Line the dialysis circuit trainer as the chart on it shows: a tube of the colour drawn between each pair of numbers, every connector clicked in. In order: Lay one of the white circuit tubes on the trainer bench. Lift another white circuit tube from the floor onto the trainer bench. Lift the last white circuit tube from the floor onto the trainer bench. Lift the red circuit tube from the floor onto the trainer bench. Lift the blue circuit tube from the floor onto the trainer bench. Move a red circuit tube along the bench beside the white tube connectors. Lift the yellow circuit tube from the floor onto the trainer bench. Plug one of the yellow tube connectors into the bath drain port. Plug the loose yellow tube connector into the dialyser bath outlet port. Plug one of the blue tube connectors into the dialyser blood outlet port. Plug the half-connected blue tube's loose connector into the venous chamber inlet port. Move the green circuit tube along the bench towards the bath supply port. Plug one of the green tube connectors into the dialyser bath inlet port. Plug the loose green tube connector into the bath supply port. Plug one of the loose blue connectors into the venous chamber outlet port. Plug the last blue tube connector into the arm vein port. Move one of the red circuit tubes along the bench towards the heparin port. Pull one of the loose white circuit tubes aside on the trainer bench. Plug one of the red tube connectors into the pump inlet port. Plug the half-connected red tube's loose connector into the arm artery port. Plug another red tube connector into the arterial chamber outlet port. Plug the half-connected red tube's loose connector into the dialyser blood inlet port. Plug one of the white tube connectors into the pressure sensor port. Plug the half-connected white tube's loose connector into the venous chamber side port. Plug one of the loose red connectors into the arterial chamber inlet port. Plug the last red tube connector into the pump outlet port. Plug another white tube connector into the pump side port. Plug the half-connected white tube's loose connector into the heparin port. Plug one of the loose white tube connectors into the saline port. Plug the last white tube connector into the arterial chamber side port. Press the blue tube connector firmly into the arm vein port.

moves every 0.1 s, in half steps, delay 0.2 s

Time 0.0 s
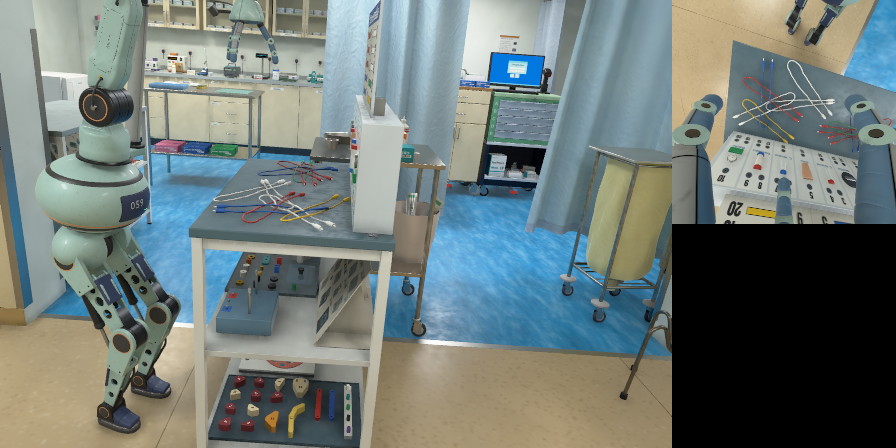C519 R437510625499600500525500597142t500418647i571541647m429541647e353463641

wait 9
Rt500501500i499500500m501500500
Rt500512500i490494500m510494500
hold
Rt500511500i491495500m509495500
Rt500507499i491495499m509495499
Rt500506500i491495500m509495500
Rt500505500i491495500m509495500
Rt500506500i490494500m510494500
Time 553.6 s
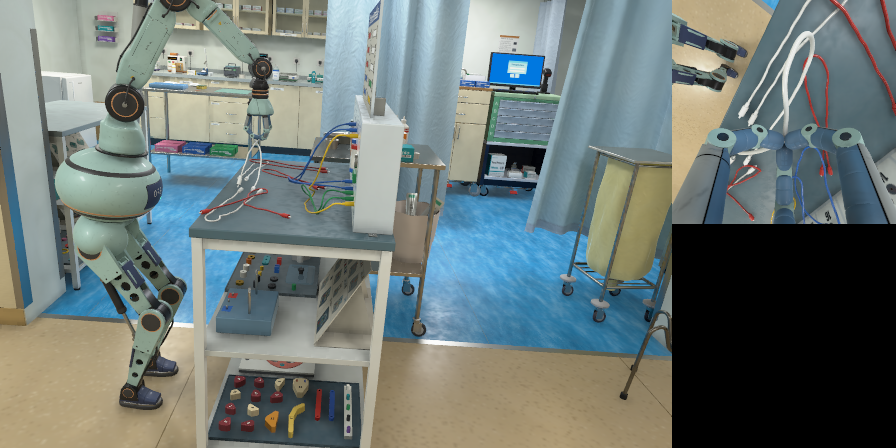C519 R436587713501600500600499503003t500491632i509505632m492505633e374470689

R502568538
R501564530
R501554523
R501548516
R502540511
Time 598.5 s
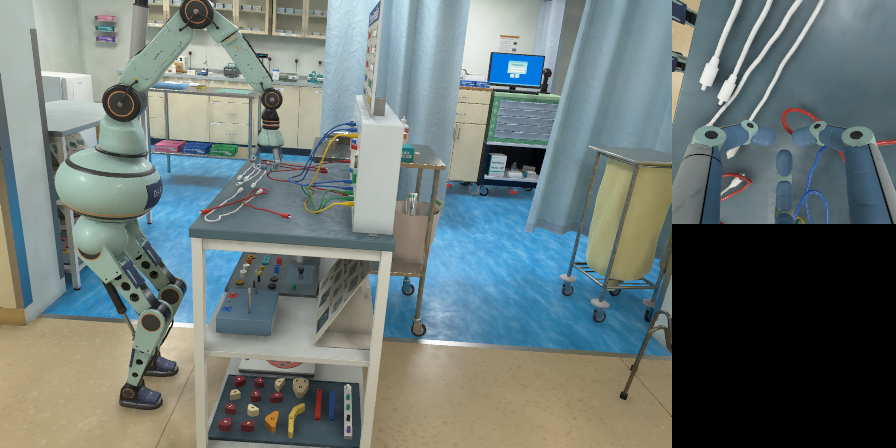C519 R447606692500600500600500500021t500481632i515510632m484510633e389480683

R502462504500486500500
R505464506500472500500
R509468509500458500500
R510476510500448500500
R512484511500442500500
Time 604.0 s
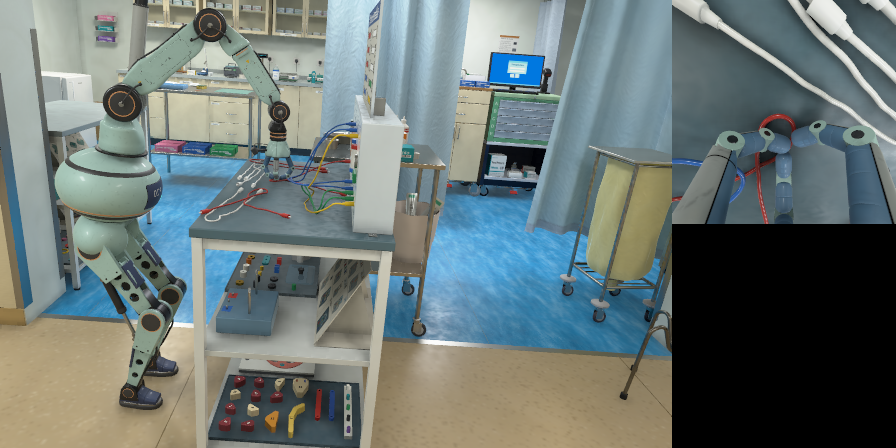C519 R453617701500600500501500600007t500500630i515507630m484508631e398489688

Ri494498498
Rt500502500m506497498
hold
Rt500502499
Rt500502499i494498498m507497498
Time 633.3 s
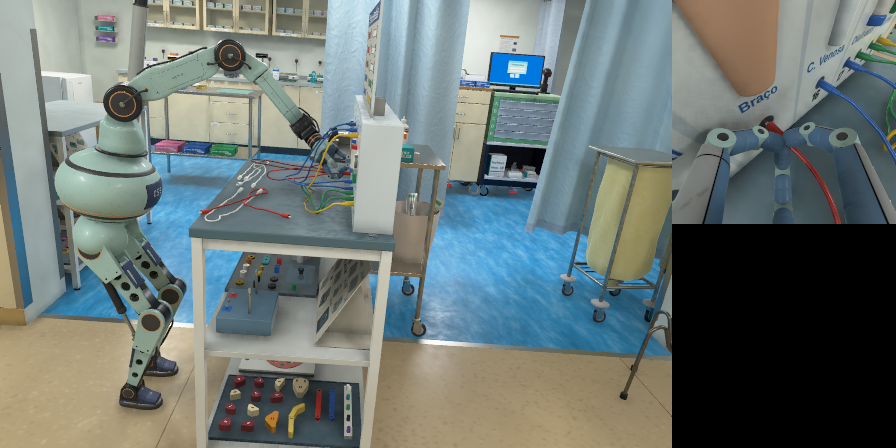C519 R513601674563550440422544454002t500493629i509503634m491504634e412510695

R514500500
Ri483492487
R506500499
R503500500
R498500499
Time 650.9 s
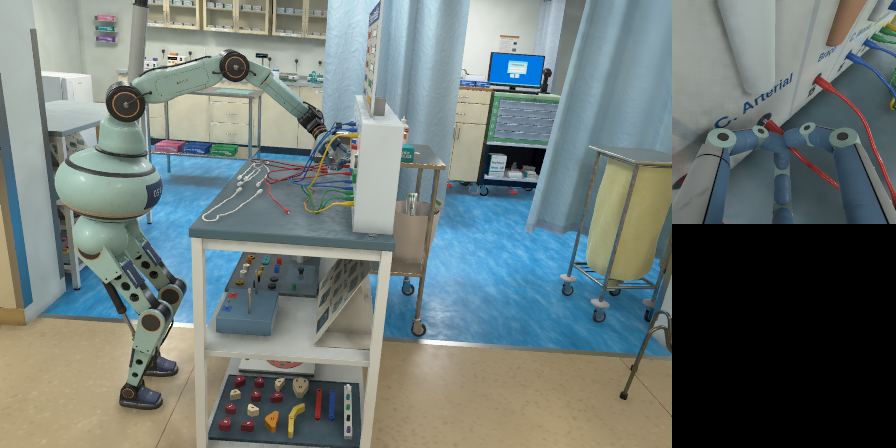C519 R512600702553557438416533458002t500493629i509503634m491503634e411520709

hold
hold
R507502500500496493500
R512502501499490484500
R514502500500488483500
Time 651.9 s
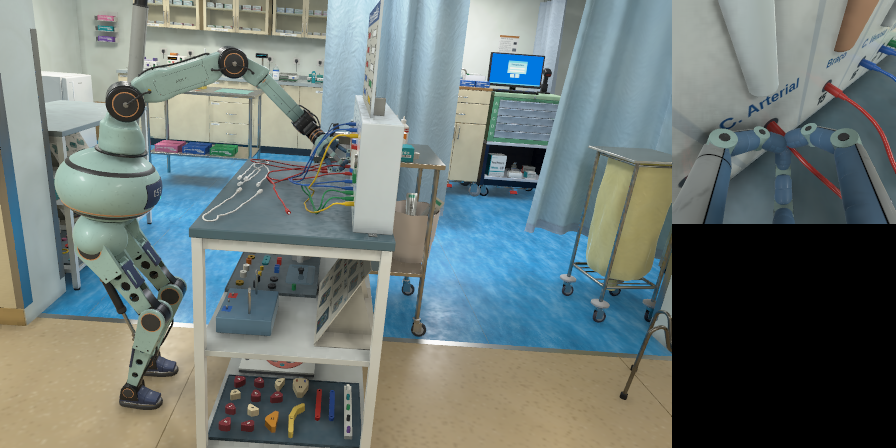C519 R515600702566550444425544450001t500494629i509505634m491504634e410516708

R507502500
R502502501
R497502500
R496500502
R496500502t500504498i485493489m514494489
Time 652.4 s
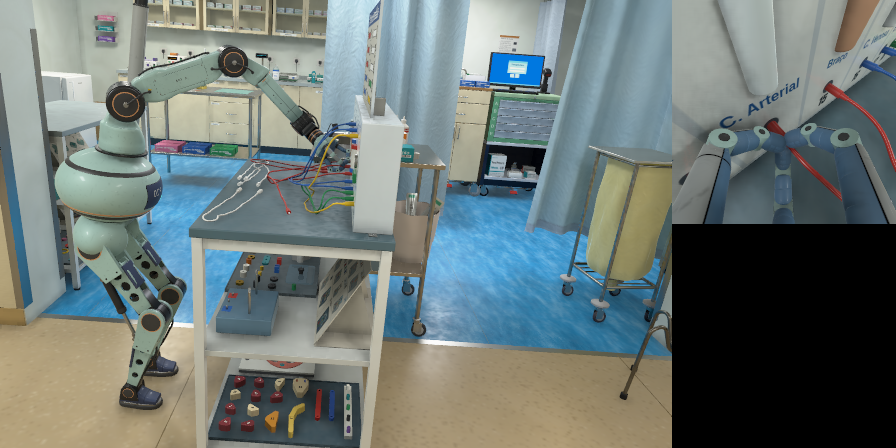C519 R514600702567549445426544449001t500493629i509504634m491503634e410516708

Rt500502499i487494491m513495491
hold
Rt500504498i486494490m514494490
Rt500503499i487495491m513495491
hold
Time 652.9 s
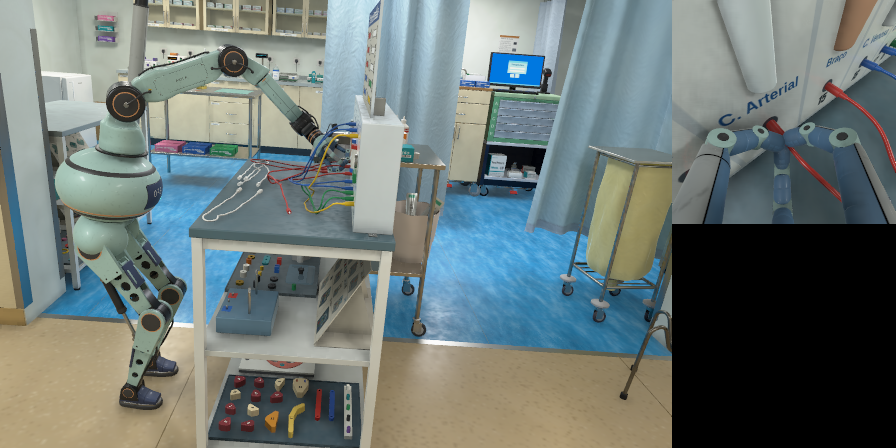C519 R514601702567549445426544449002t500492630i509503634m491502634e410515708

hold
R500500500t500504498
hold
hold
hold
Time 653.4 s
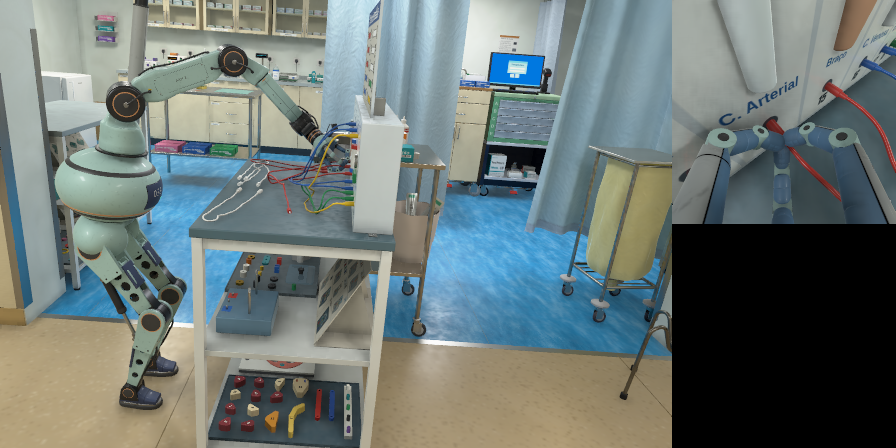C519 R514600702567549445426544449002t500493630i509503635m491502635e410515708

hold
hold
hold
hold
hold
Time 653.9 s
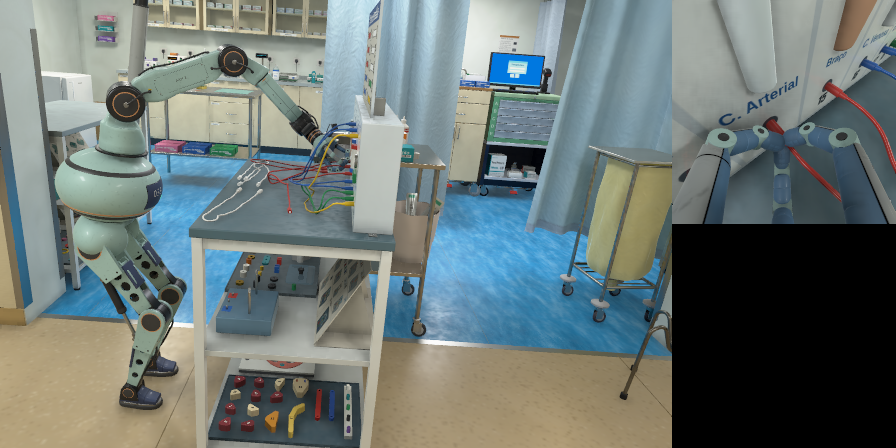C519 R514601702567549445426544449001t500493630i509503635m491502635e410515708

hold
hold
hold
hold
hold
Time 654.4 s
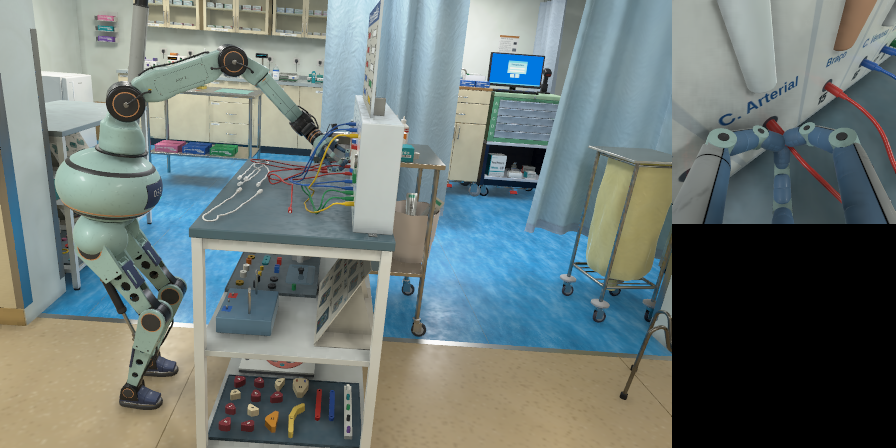C519 R514601702567549445426544449001t500493630i509503635m491502635e410515708

hold
hold
hold
hold
hold
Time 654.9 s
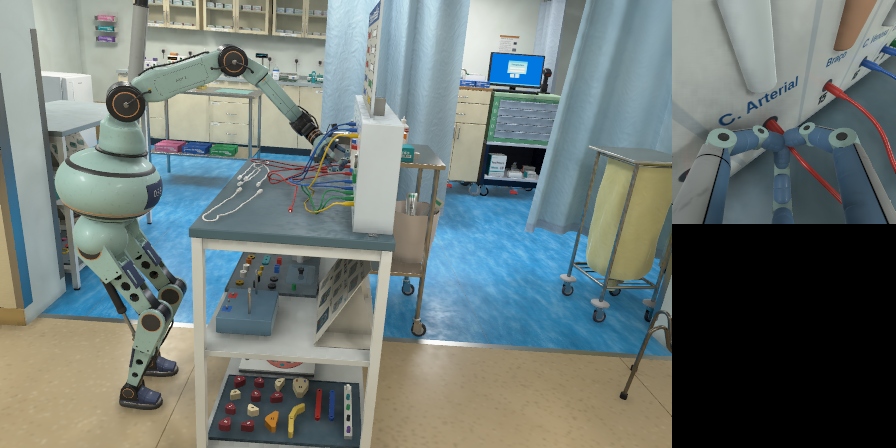C519 R514601702567549445426544449001t500493630i509503635m491502635e410515708

hold
hold
hold
hold
hold
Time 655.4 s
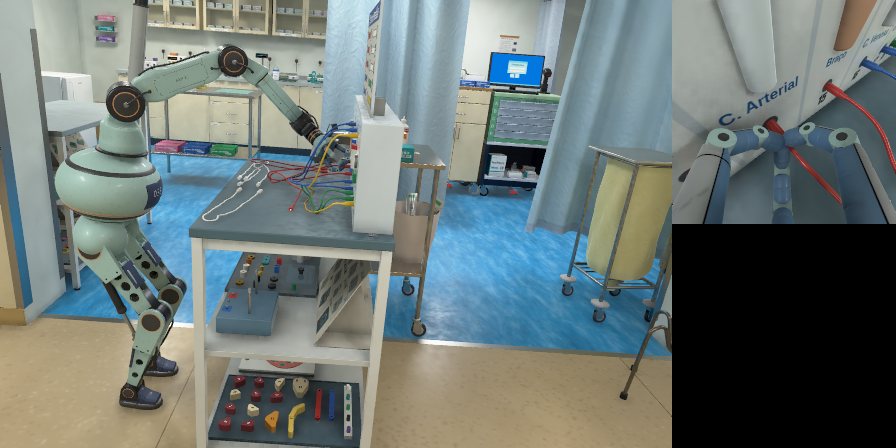C519 R514601702567549445426544449001t500493630i509503635m491502635e410515708

hold
hold
hold
hold
hold
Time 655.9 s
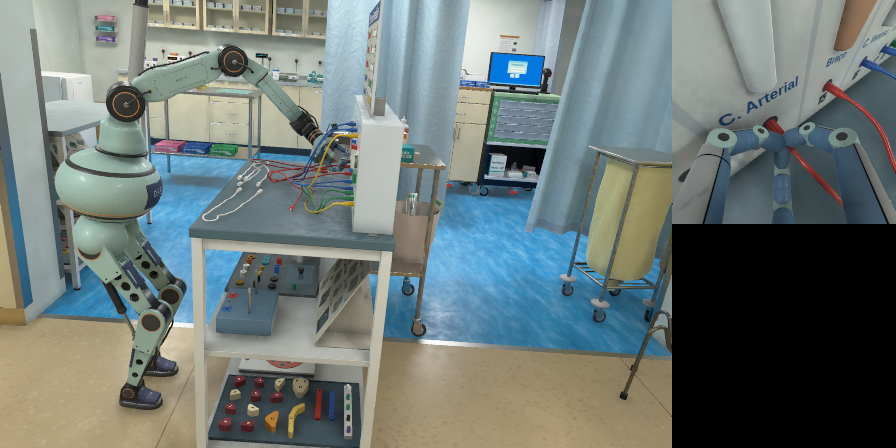C519 R514601702567549445426544449001t500493630i509503635m491502635e410515708

hold
hold
hold
hold
hold
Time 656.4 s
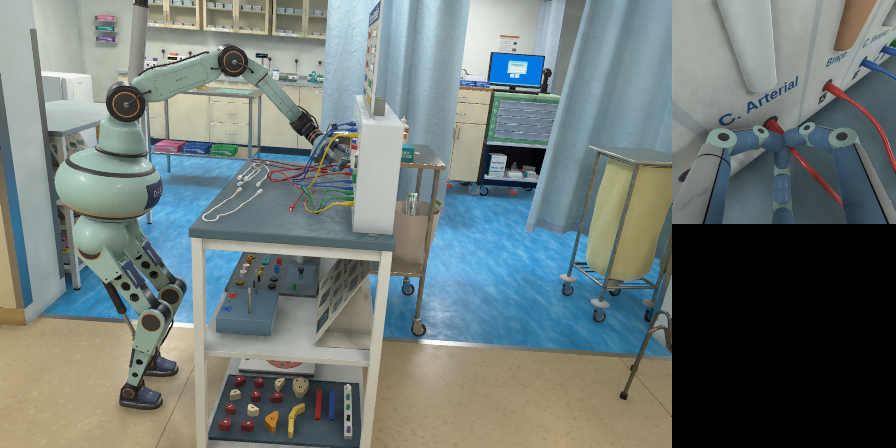C519 R514601702567549445426544449001t500493630i509503635m491502635e410515708

hold
hold
Rt500503498
Rt500500499i492498493m508498493
R502500501t500493501i501503496m499503496
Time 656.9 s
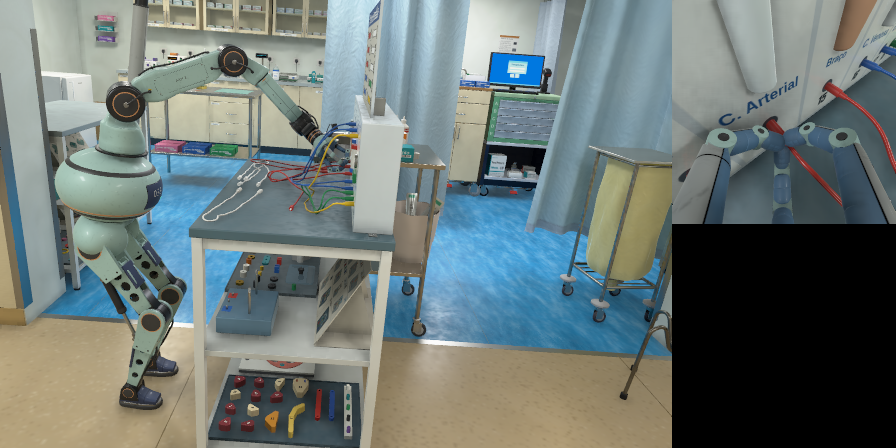C519 R514601702567549445426544449001t500493630i509503635m491502635e410515708

Rt500489502i507506498m494507498
Ri507507499m493507499
Rt500494502i507506501m493506501
Ri503502501m497502501
hold
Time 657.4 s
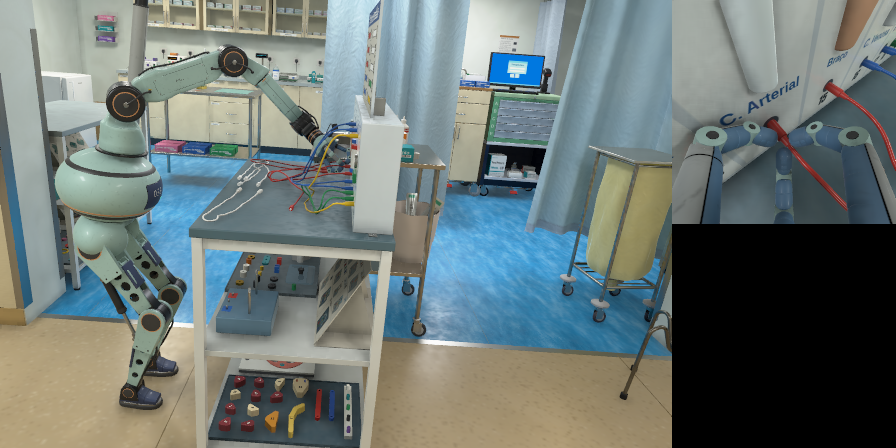C519 R514601702567549445426544449019t500482632i515509632m485509632e410515708

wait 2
R498500499
R496500499
R492500501
R488498504
R484494506
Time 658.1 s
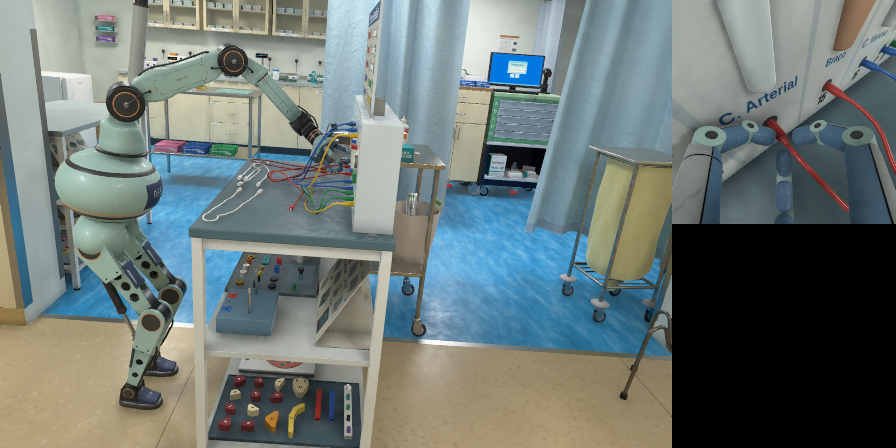C519 R513600702567549445426544449021t500482633i516509633m484509633e410515708

R480490511
R474486513
R462474512500502500500
R450460509503504500500
R432440499508510499500
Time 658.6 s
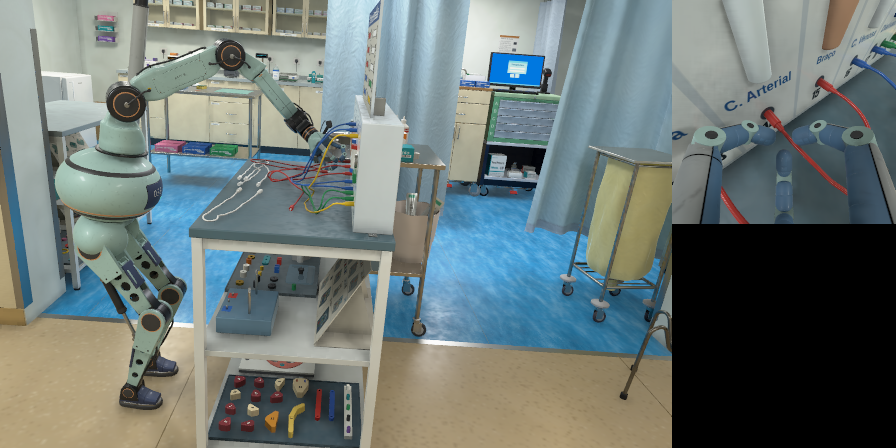C519 R506597705567549445426544449021t500481633i516509633m484509633e406508709

R418426488517516497500
R413420477521522495500
R416422467523526495500
R420428460523528495500
R422430452525532493500
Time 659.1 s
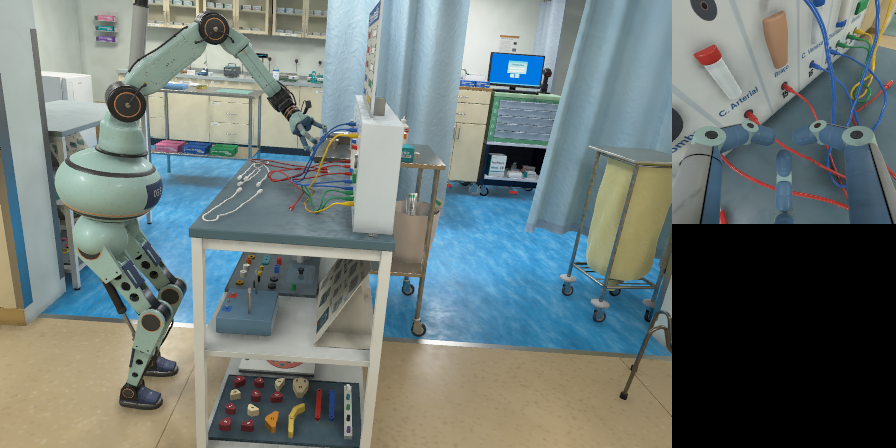C519 R485578701562555443422554468021t500481633i516509633m484509633e390486703

R424434441527534492500
R427440433527536492500
R433450425526538491500
R441462417525540493500
R454480406523540492500
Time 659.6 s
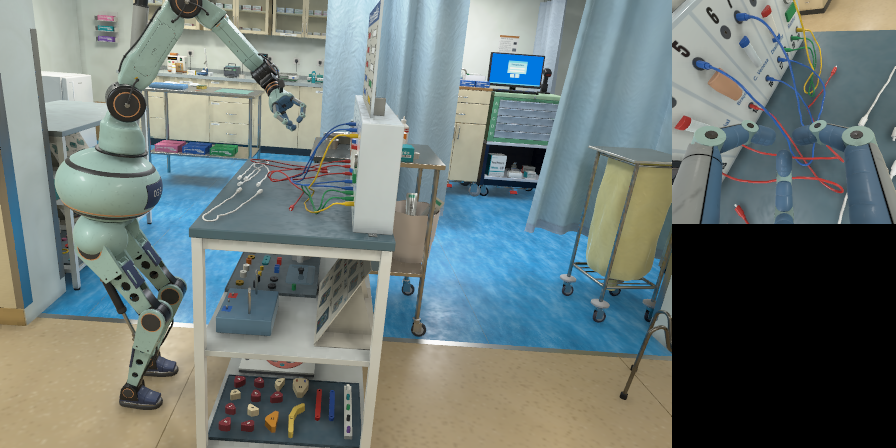C519 R467563687551564442422563501021t500481633i516509633m484509633e375472693

R464498399523540492500
R480518397521540491500
R496536402519542491500
R512552408517542490500
R521564412517540490500
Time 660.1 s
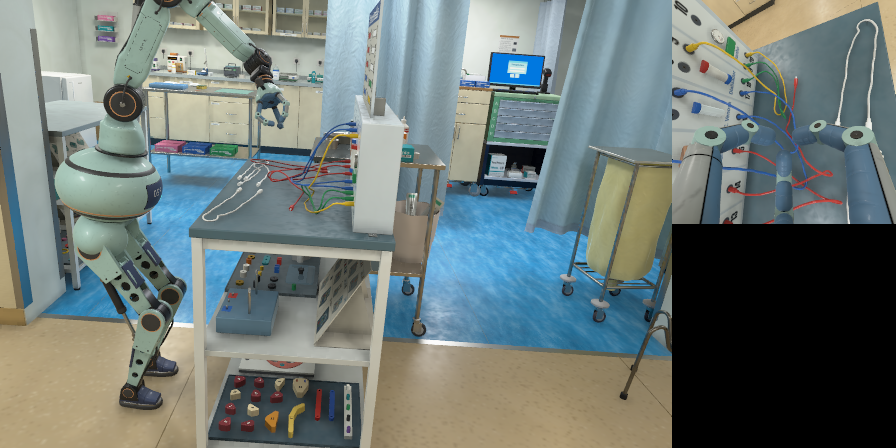C519 R457562661535573441436565542021t500481633i516509633m484509633e366466682

R530572420514538490500
R535578427513538492500
R541586431511538491500
R542588437510536490500
R542590444507530493500
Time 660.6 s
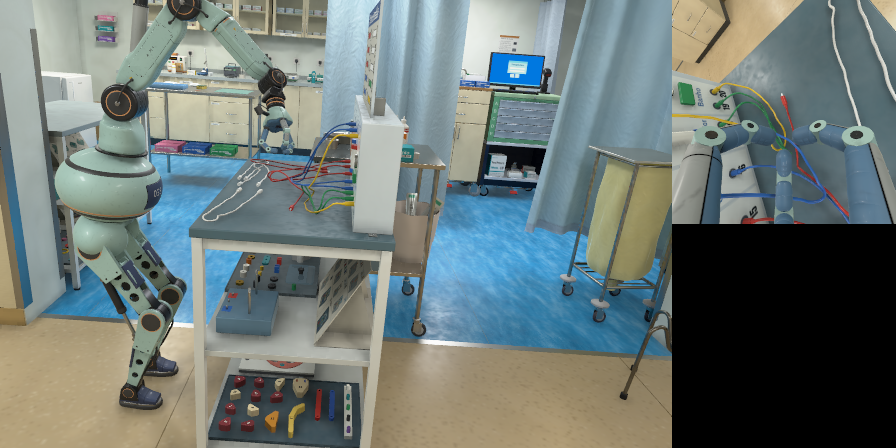C519 R465584637517579442466560572021t500481633i516509633m484509633e387478675

R542586451506526495500
R536578459505520493500
R529564469502514494500
R518548481
R511532488500502500500
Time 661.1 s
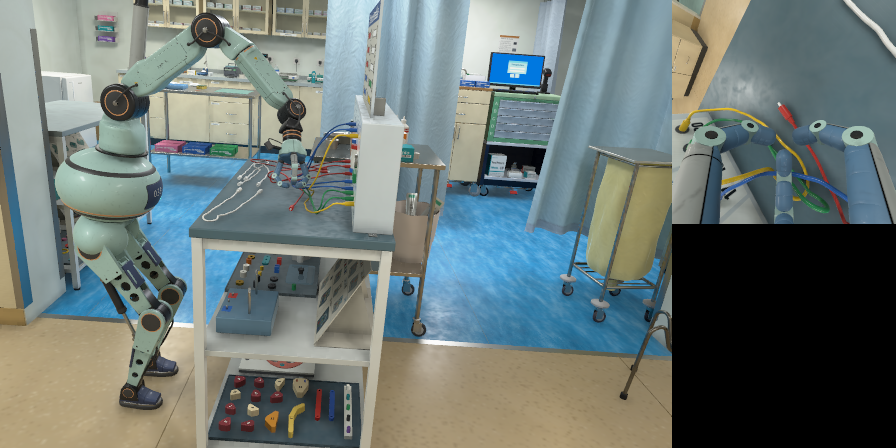C519 R475606625508582443487557581021t500481633i516509633m484509633e405496669

R505516493
hold
hold
hold
R496502495
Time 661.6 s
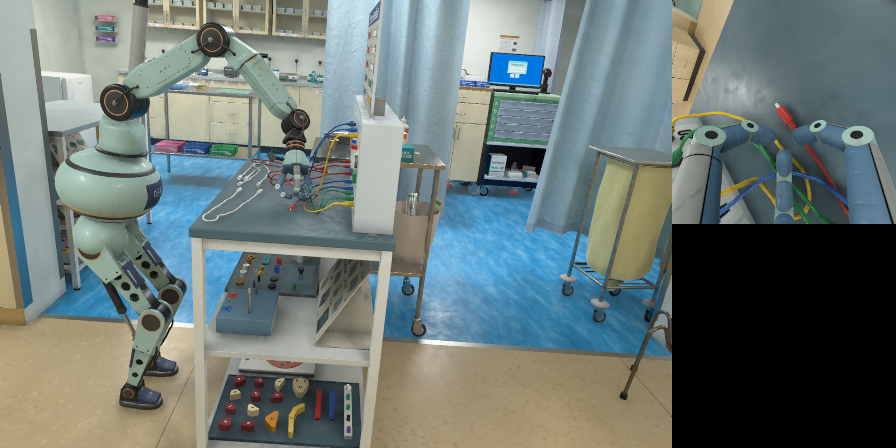C519 R476610623508582443488557581021t500481633i516509633m484509633e407500668

R492504487500502500500m500499500
R489512480
R491520481500502500500m500500499
R495524487500502500500m500500499
R497522493
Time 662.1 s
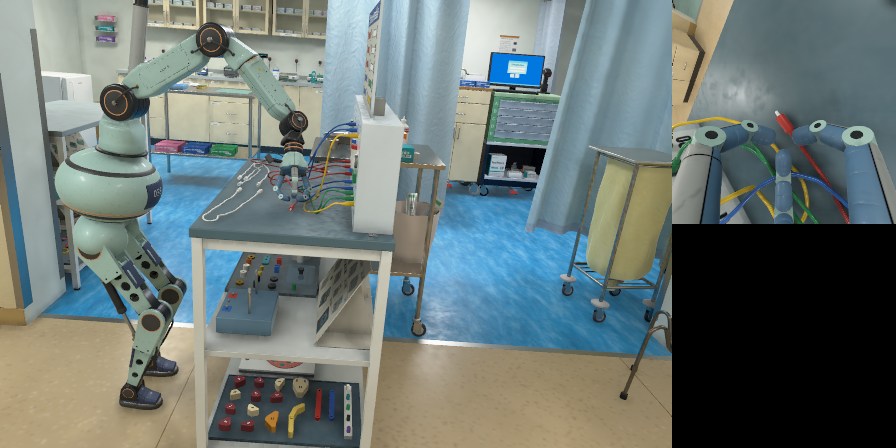C519 R474612620507582443489557581021t500481633i516509633m484509633e407501666

R498518499
R500514500
R500510500
Rm501503501
hold
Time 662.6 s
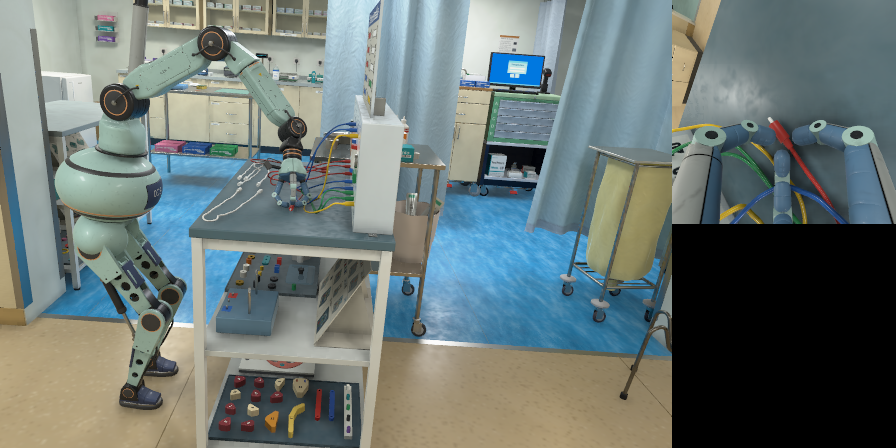C519 R474616619507582444490557582021t500481633i516509633m484507631e409503665

Rm501504502
Rt500505500i495498500m504501502
Rm504500501
Rt500505500i495498500m505500501
R500508497t500505500i495497500m506499500
Rt500504500i495497500
Rt500499500i495497500m506499500
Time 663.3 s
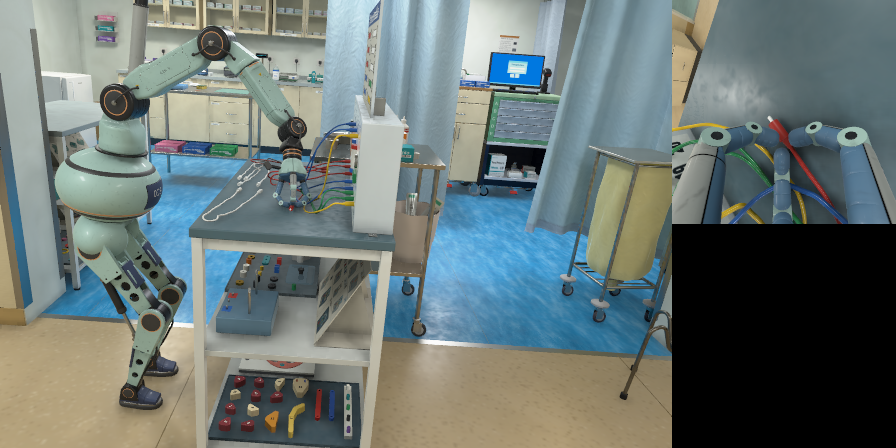C519 R474616619508582444490557582012t500486633i512507633m486505633e409502665

Ri499499499m506499500
Rt500501499i498498498m502500499
Rt500505498i494497495m505499496
hold
hold
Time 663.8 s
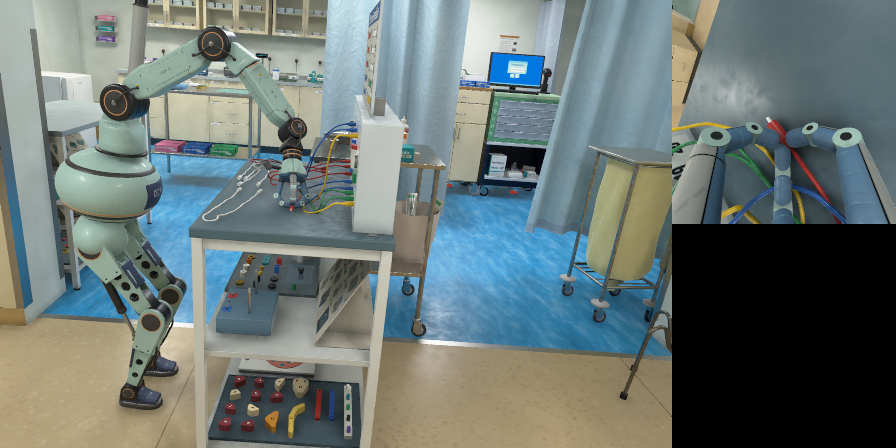C519 R474616619507582443490557581008t500486632i510505634m490504633e409503665

hold
hold
R501506498
hold
hold
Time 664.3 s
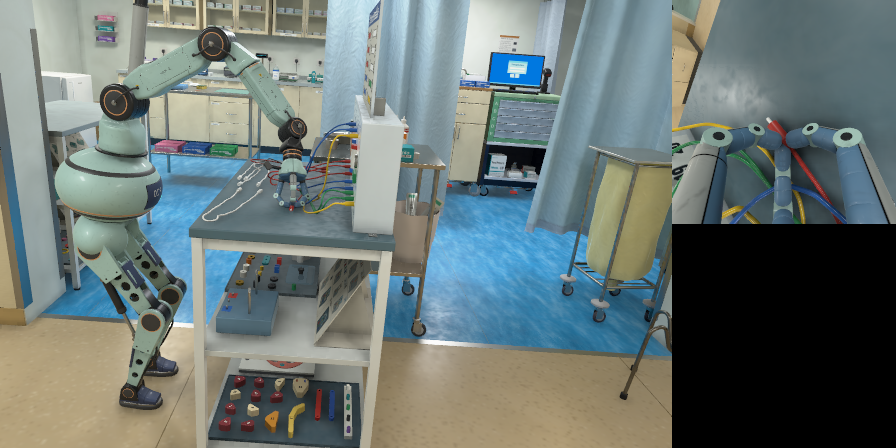C519 R474616619507582443490557581007t500489631i510506633m490504633e409503665

hold
R501500498
R501492498
R503480500m506498496
R504470501t500502499i493496495m507497495
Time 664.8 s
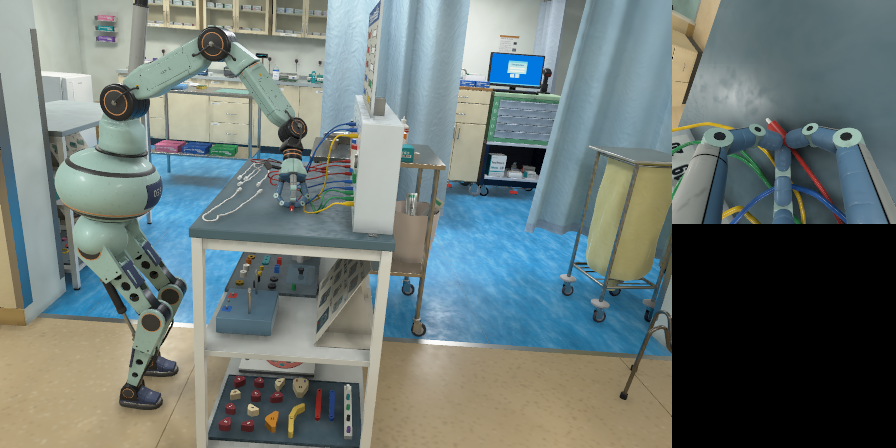C519 R474615619507582443489557581006t500490631i510505633m490504633e409503665

R509464501t500503499i492496495m508497495
R513460502i491495494m508497494
R515468503t500504498i490495493m509496493
R512478504t500503499i489495493m510496493
R506488502
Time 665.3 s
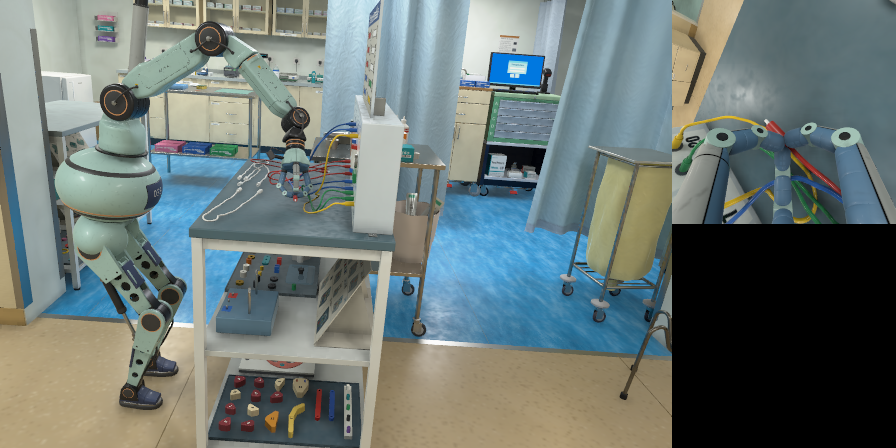C519 R477606620507582443489557581003t500492630i509504633m490503633e406499666

hold
Rt500503499i489495492
hold
R500498500m511496493
R500486500
R498472499
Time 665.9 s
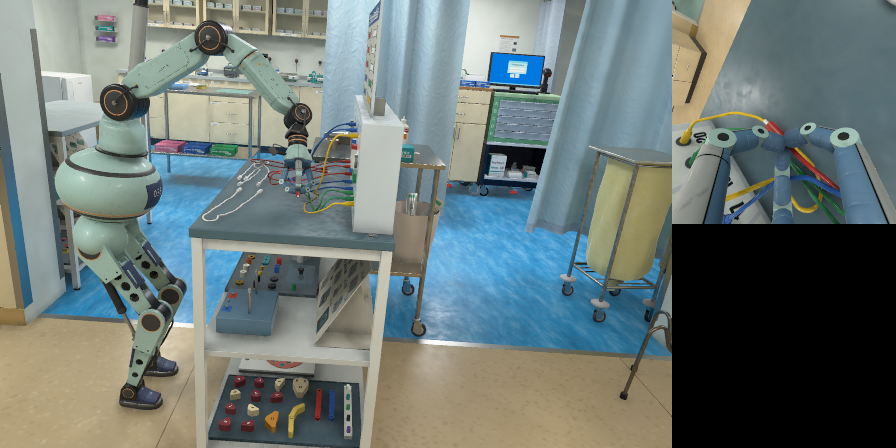C519 R477605620507582443489557581002t500493630i509503633m490503633e406498666

R494452501496496502500
R490438503494488505500
R489424505489476509500
R488418506484466516500
R488418506480460518500
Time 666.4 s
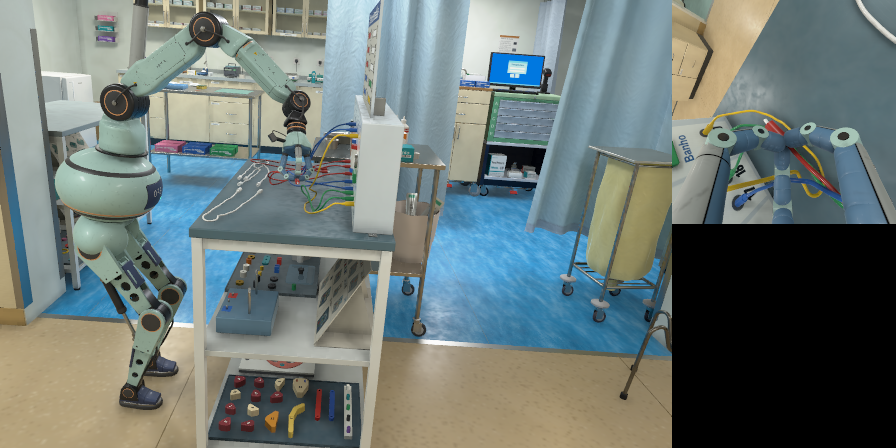C519 R476591620510580440480560577002t500493630i509503634m490503634e400490668

R490424507479456519500
R491426506479454519500
R494428505479456519500
R497432508477456518500m511496492
R501434508477456518500
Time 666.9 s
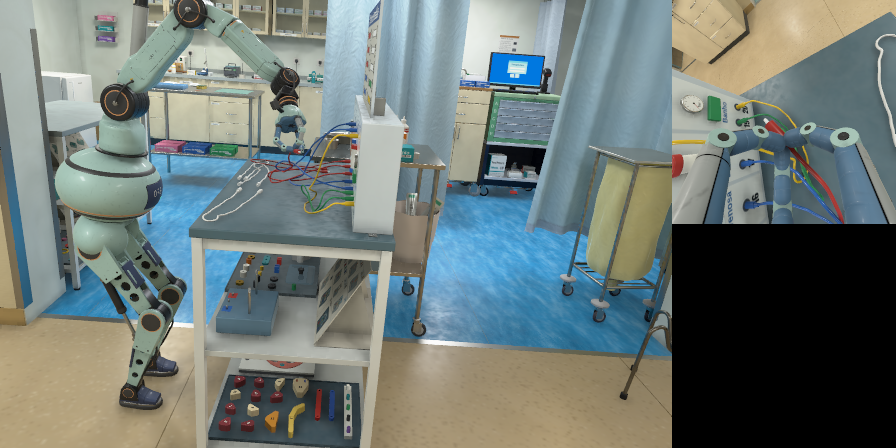C519 R474569622523570433442566549002t500493630i509503634m490503634e387478672

R509432509476454520500t500504498i488495491m512496491
R519438508479456519500t500505498i487494490m513495490
R535448510479456519500t500504498i488495491m512496491
R551462511479456519500t500504498i487494490m513495490
R566484510478456517500i488494491m512496491
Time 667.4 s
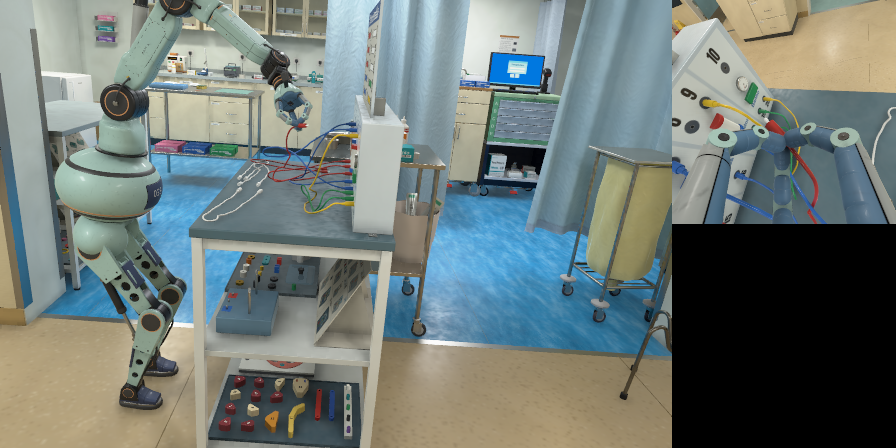C519 R478552624540562432419559505002t500493630i509504634m490503634e377471673

R575502509478456517500t500503499i488495492m511496492
R577510506481460516500t500504498i487494490m513495490
R576514503485466514500t500505497i486493489m514494489
R568514501490476507500t500506497i485493488m515494488
R556510501495486504500
